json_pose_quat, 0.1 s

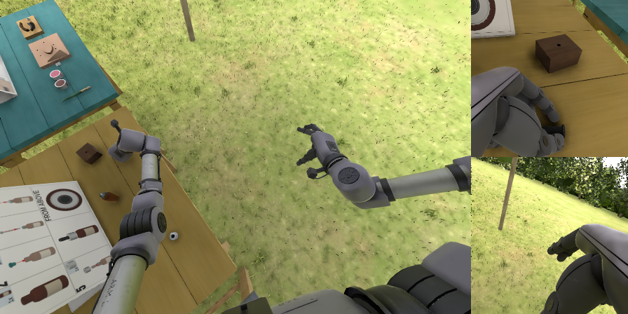R 400 -305 181, 38 17 -91, 88 -38 29, 96, tips 15 -12 123, 26 105 124, 5 106 125, -11 40 67, -27 38 60. L 683 362 14, 63 4 -77, 36 -90 25, 6, tips 15 -31 124, 22 -62 126, 5 -43 74, -11 -40 66, -27 -37 59. Base. Camera 214 -15 748, 35 -10 -93, -28 -96 0
{"right": {"position": [0.400, -0.305, 0.181], "rotation": [0.036, 0.805, 0.554, 0.209], "gripper": 0.096, "thumb": [0.015, -0.012, 0.123], "index": [0.026, 0.105, 0.124], "middle": [0.005, 0.106, 0.125], "ring": [-0.011, 0.040, 0.067], "little": [-0.027, 0.038, 0.060]}, "left": {"position": [0.683, 0.362, 0.014], "rotation": [0.057, 0.916, 0.217, 0.332], "gripper": 0.006, "thumb": [0.015, -0.031, 0.124], "index": [0.022, -0.062, 0.126], "middle": [0.005, -0.043, 0.074], "ring": [-0.011, -0.040, 0.066], "little": [-0.027, -0.037, 0.059]}, "base": [0.000, 0.000, 0.000]}

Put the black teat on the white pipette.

{"right": {"ring": [-0.011, 0.040, 0.066]}, "left": {"position": [0.683, 0.360, 0.011], "rotation": [0.060, 0.917, 0.217, 0.330], "gripper": 0.001, "thumb": [0.015, -0.035, 0.124], "index": [0.022, -0.057, 0.126], "little": [-0.027, -0.037, 0.060]}}
